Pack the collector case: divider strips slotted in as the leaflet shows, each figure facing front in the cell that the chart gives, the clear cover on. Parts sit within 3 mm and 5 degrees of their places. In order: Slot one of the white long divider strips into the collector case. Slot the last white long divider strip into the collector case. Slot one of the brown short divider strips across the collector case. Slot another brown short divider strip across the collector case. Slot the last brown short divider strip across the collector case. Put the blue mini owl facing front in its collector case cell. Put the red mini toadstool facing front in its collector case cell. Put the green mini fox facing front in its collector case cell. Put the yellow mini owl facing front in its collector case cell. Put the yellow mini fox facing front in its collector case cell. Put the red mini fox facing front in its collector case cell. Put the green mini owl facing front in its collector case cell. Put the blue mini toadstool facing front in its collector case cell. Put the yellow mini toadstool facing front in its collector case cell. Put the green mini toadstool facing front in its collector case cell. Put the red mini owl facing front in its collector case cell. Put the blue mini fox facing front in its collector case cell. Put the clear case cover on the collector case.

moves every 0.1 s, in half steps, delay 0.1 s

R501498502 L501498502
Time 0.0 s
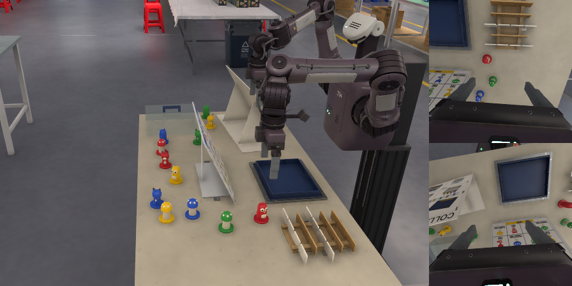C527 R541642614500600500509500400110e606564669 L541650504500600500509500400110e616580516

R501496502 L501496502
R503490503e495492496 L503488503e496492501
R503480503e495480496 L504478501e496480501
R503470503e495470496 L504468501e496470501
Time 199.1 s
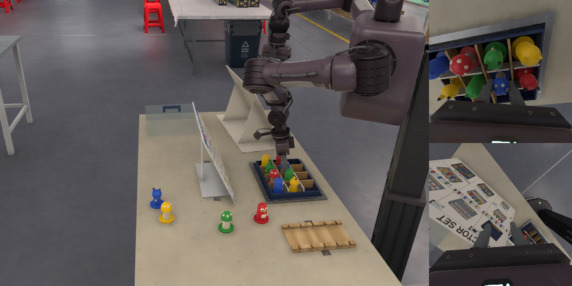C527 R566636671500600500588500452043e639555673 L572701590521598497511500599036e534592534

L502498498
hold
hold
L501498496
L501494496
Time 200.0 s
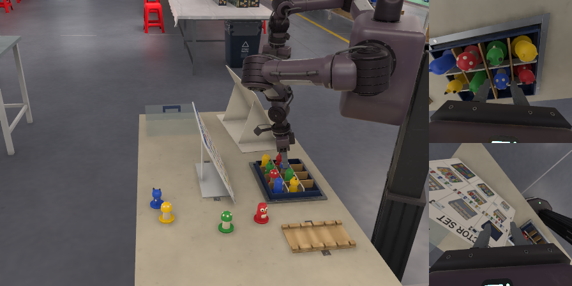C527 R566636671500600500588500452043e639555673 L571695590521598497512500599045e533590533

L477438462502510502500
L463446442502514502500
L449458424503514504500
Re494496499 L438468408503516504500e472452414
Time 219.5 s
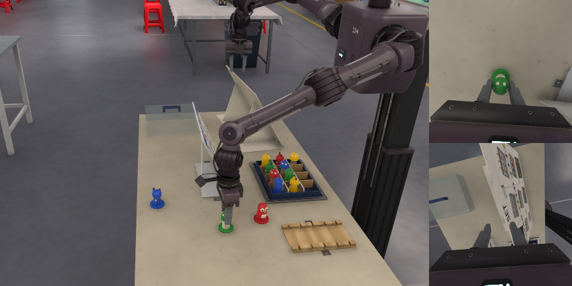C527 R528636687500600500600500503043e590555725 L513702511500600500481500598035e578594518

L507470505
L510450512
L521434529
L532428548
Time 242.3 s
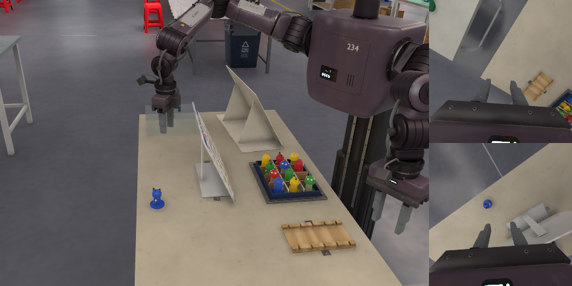C527 R462648554500600501526499597043e502553615 L592636423500600500440501580043e662555442

R472562455498418501500e482550436
R477568464498418501500e486554441
R482574473498418501500e491550447
R487578479498420501500e495554449
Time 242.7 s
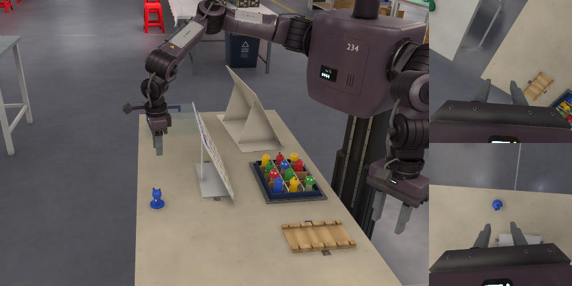C527 R456663544501600500463500593043e498563601 L592636423500600500440501580043e662555442

R491576487498426501500e497558460
R495570494498434501500e498550467
R499556498498448501500e500536473
R500540500500464500513e503530473
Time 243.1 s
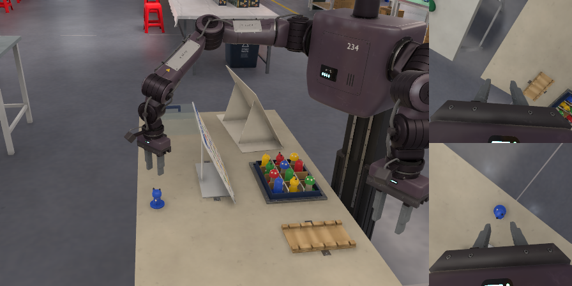C527 R454680541500600500421500561043e497574593 L592636423500600500440501580043e662555442

R501520502500480500500e501522483
R501506502498492501500
hold
hold
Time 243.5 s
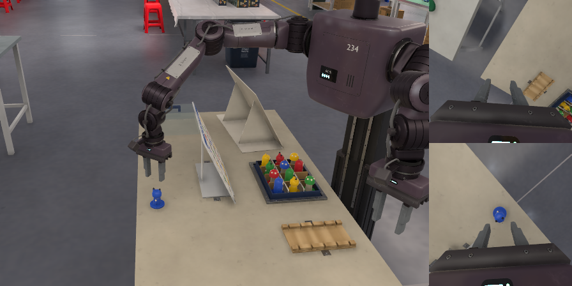C527 R453684541500600500413500549052e497578591 L592636423500600500440501580043e662556442

hold
hold
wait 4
R503504503
R504510502
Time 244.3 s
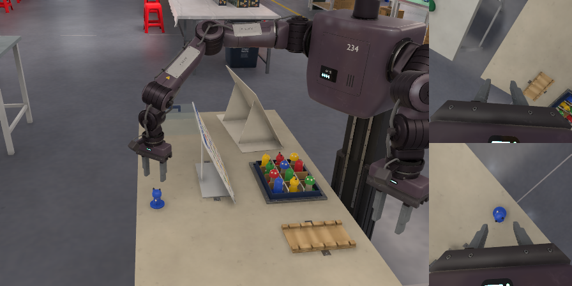C527 R453684541500600500413500550056e497578591 L592636423500600500440501580043e662555442

R504524502
R505540503
R505554503
R505560503500500500469
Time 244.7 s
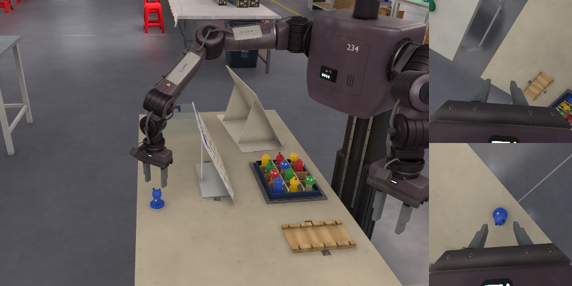C527 R454691541500600500413500550056e497581589 L592636423500600500440501580043e662555442

R504552502
R503538503
R504520502
R503508503
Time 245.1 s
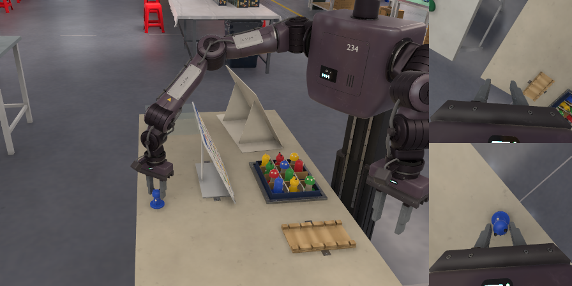C527 R454702541500600500413500550033e499589585 L592636423500600500440501580043e662555442

hold
hold
hold
R503500503500500500490
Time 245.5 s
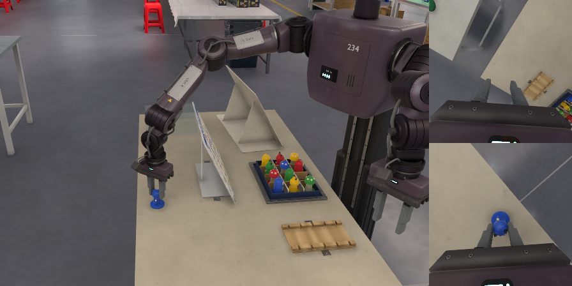C527 R454702541500600500413500550031e499590585 L592636423500600500440501580043e662555442

R503492503
R503472503500502500500
R501446502500506500500
R504418502500512500500
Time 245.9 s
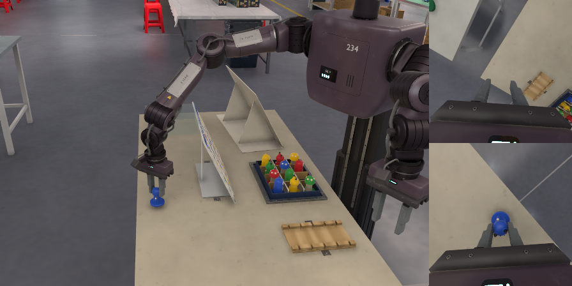C527 R454698541500600500414500551031e499588586 L592636423501600500440501580043e662555442

R508398501500518500500
R519386494500520500500
R531382489502524499500
R547388481502526499500e502446514
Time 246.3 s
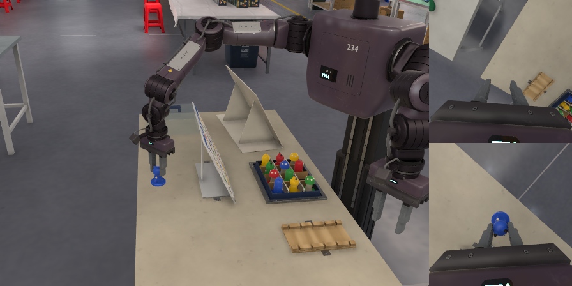C527 R457675539499600500422500562031e497576594 L592636423500600500440501580043e662556442

R564400471502526499500e504452507
R582418460502526499500e506454495
R597436453500526500500e508450482
R607454450499524498500e509458471
